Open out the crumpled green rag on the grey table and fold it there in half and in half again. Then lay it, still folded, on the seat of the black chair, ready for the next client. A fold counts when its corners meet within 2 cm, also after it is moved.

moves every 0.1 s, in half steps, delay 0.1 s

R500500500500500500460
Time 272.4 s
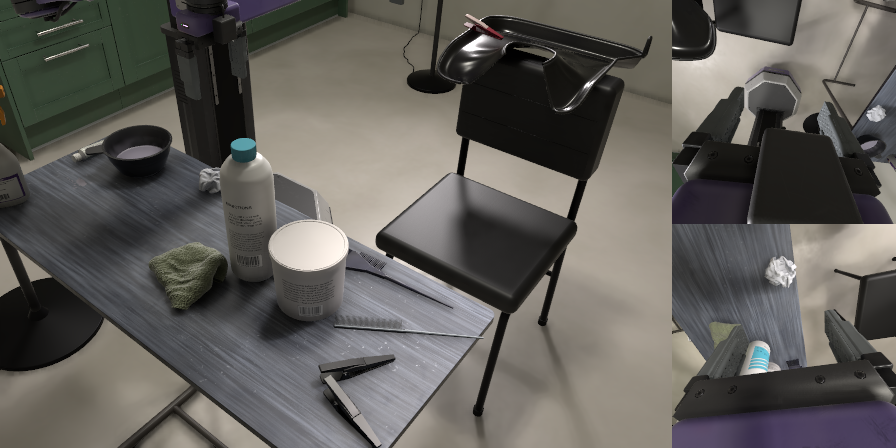C538 R446617493500600500562500578094e369584518 L533598553500600500438500422094e514537635

R493502489500488500460
R484504473500470500460
R472506451500450500500
R464508435500434500500
R458510426500424500500
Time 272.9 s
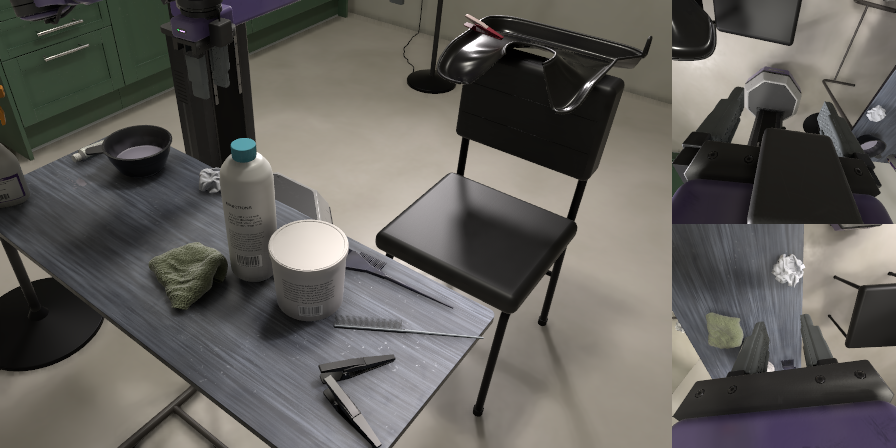C538 R444617488500600500548500588040e369585518 L533598553500600500438500422094e514537635

R457512422500420500500
R457514422498418500500
R459516422498418502500
R461520422498416502500
R461524422498416502500
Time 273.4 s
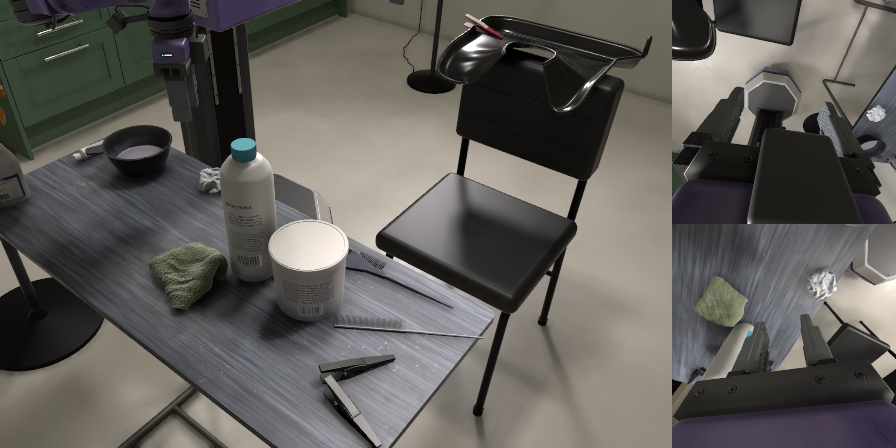C538 R436620473500600500496500600040e368587518 L533598553500600500438500422094e514537635

R463528422498416500500
R466532425500416500500
R468538427500416500500e515486489
R470542427498416500500
R472548429498418500500
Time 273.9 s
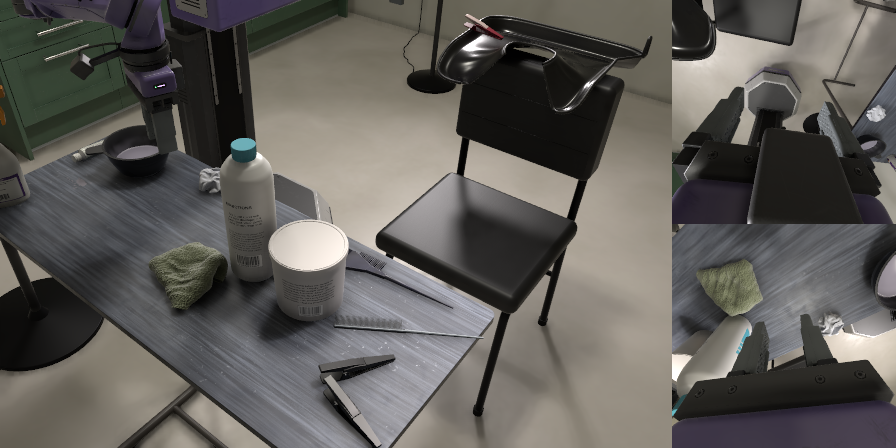C538 R429626458500600501443499582040e370584517 L533598553500600500438500422094e514537635

R474550429498418500500
R476552430498416500500
R476552430498416500500
R478548434498422500500
R481544440498430500500
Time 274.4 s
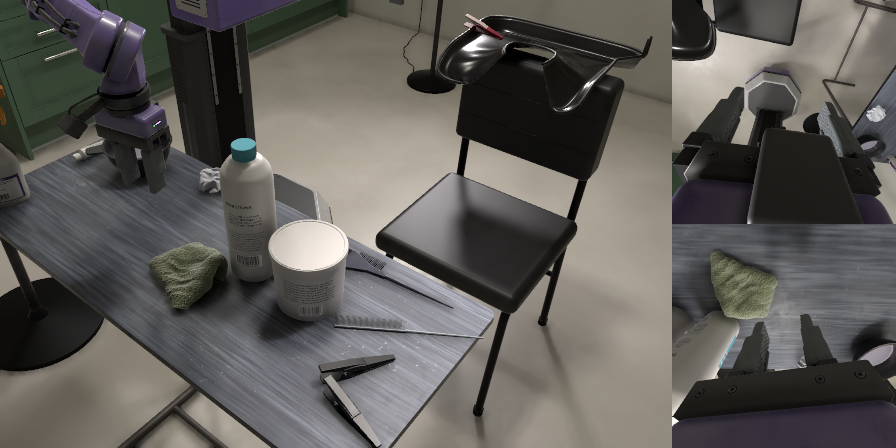C538 R424636444500600501408500539040e376580514 L533598553500600500438500422094e514537635

R486532455498446500500
R492520471
hold
hold
hold
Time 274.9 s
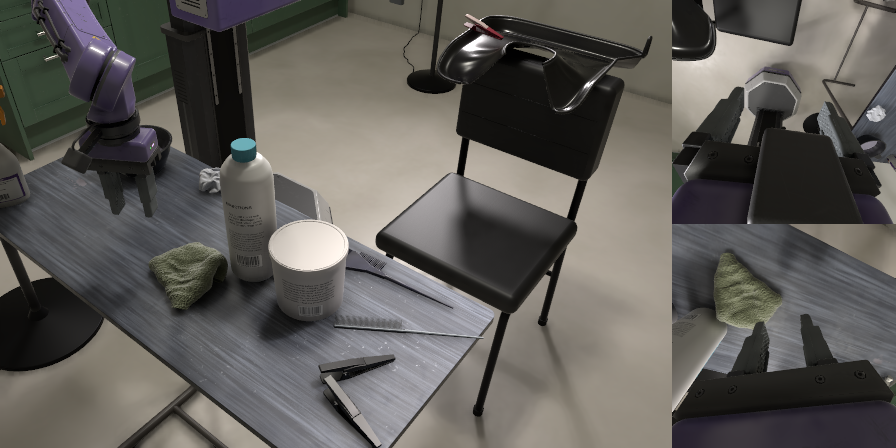C538 R421641437500600500401500512040e383578512 L533598553500600500438500422094e514537635

hold
R502504500500498500496
R504524500500498496500
R506550501499496494500
R510582499499494488500
R512604499499492486500
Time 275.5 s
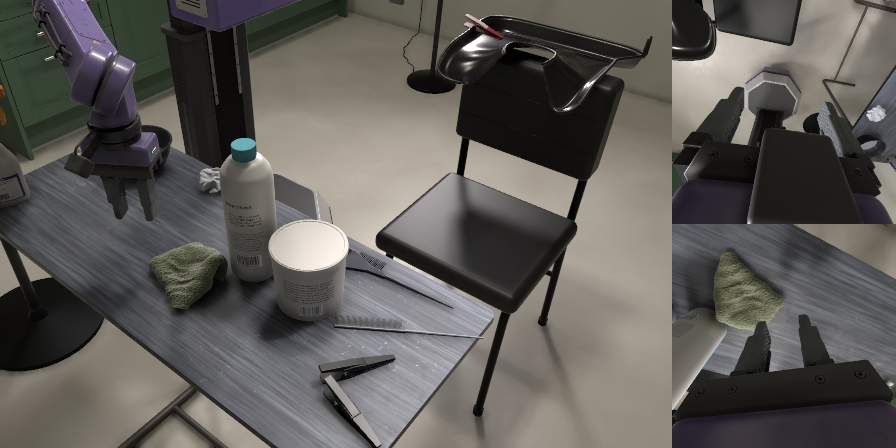C538 R422644437501600500401501510036e384579511 L533598553500600500438500422094e514537635

R510602499499494488500
R508586499499496492500
R504570498499498494500
R502560500
R500554500
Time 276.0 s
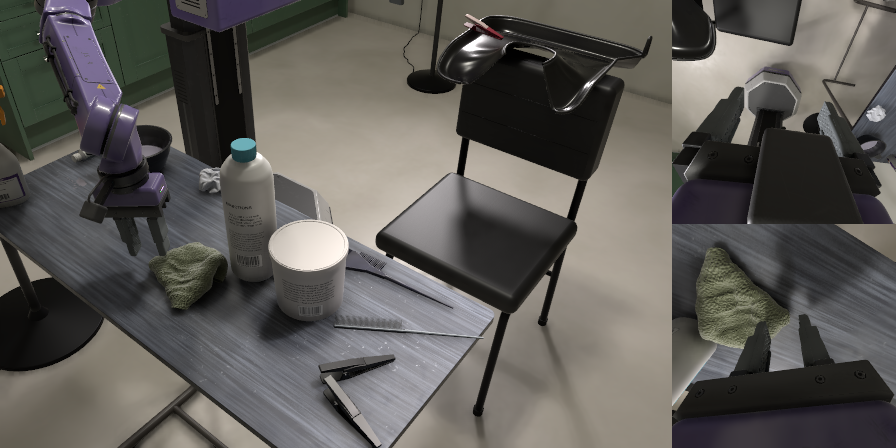C538 R424662437508600500401508506036e386584510 L533598553500600500438500422094e514537635

R500550500
R500536500
hold
hold
hold
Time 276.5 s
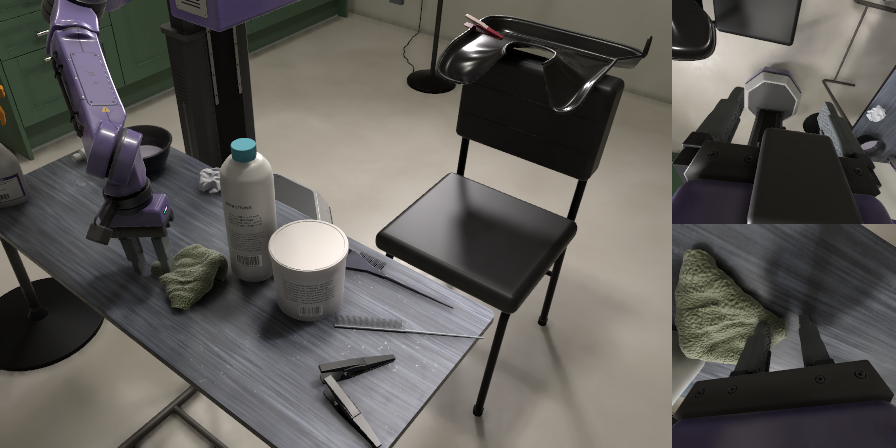C538 R424670437509600499401509506036e388587509 L533598553500600500438500422094e514537635

hold
R500504500500500502493
hold
hold
hold
hold
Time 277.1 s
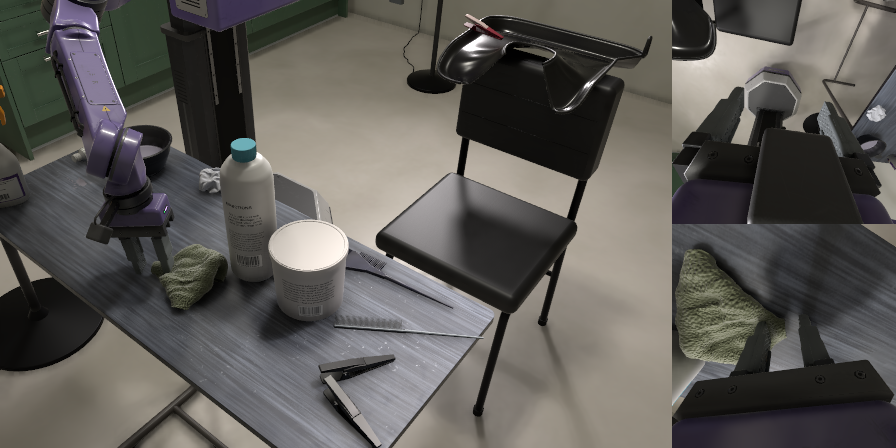C538 R424670437509600499401509506036e388587509 L533598553500600500438500422094e514537635

hold
R498506502502500502493
L500500500
R496506502502500502493
hold
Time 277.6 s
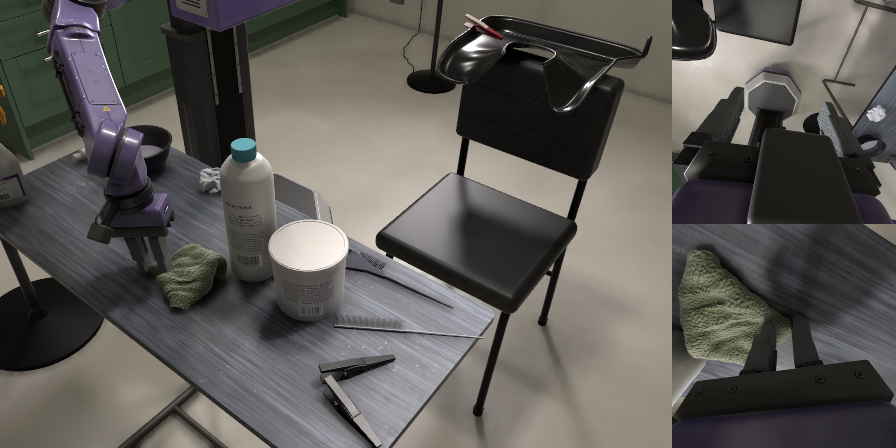C538 R424670437509600499401509506016e388587509 L533598553500600500438500422094e514537635

R496506500500500500494
hold
R498506500500500502496
hold
R498508502500500502497
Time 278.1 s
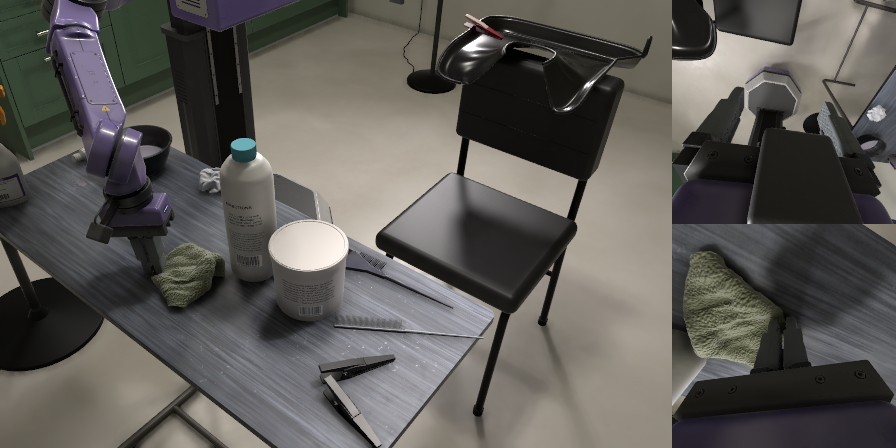C538 R424670437509600499401509506008e388587509 L533598553500600500438500422094e514537635

hold
hold
hold
R485488509502500502497
R470466519502502504504
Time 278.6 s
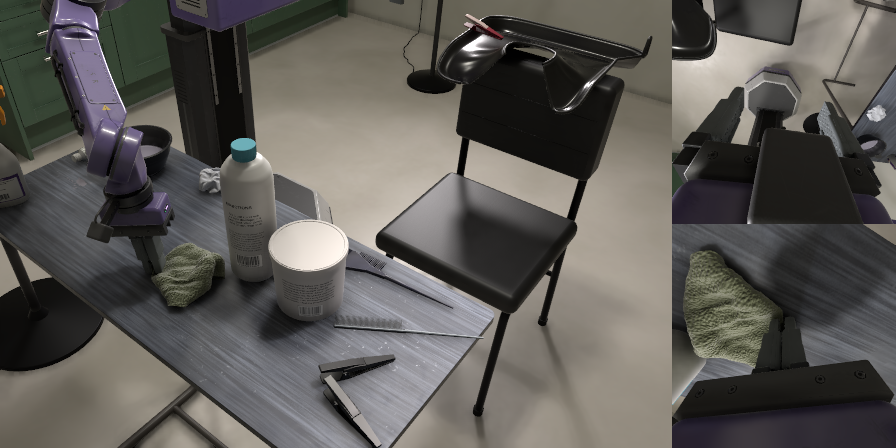C538 R424670437509600499401509506005e387587509 L533598553500600500438500422094e514537635

R451438532502504504504
R438414543502504504500
R427404552502504504500
R421402557501504506500
R409410558501506506500
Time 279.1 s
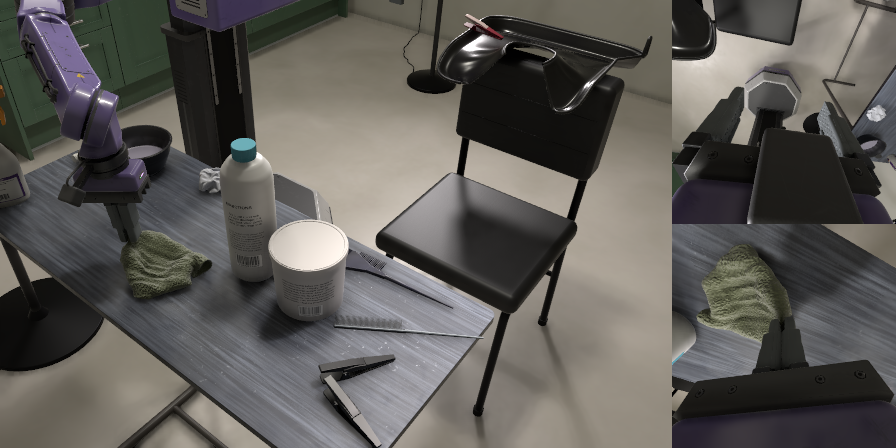C538 R413657443507600499401507508005e372588516 L533598553500600500438500422094e514537635

R396416559501506506500
R386420562501508506500
R380422564503508506500
R378424566503506506500
R386430562503506508500
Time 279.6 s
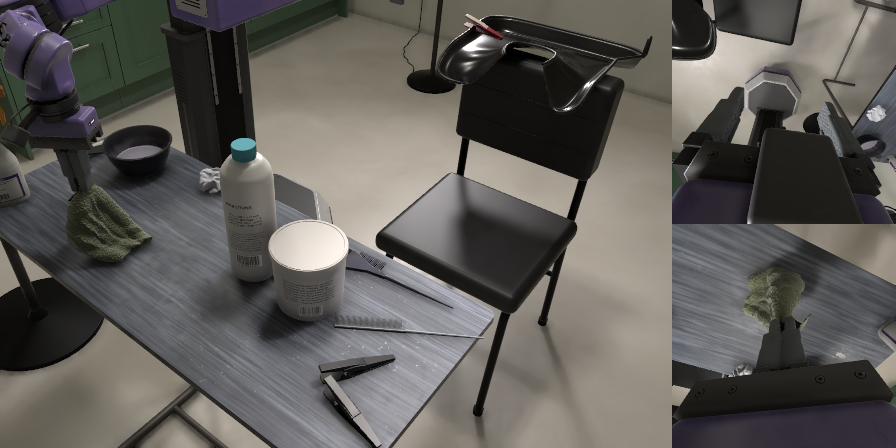C538 R393641455504600499401504512005e357601529 L533598553500600500438500422094e514537635

R431454550
R485486535501504506500
R539520515
R574542500
R591558490
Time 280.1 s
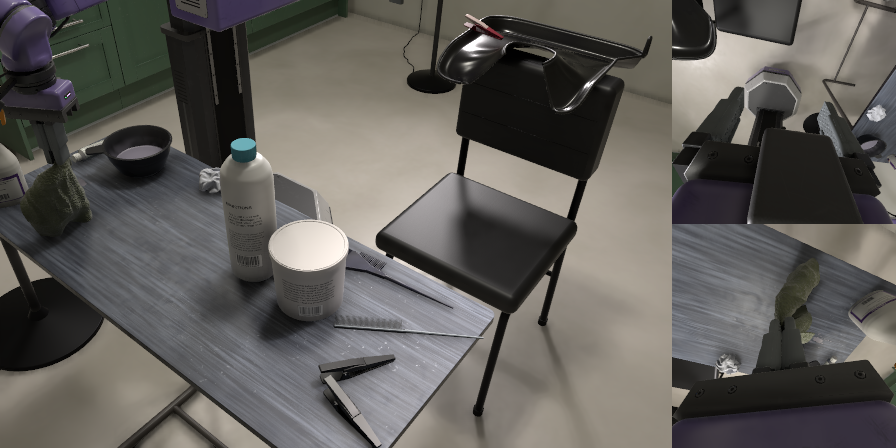C538 R386636463500600500401500514005e351603536 L533598553500600500438500422094e514537635

R595566488
R591572488
R589574488
R583576487e531484465
R577578489e531478465
